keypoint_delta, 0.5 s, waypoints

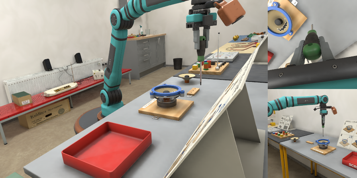R 264 92 808, 1 100 -1, 93 -1 37, 31. Camera 346, -2 30 95, 100 8 0

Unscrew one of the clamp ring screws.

R458471473513499545483500455
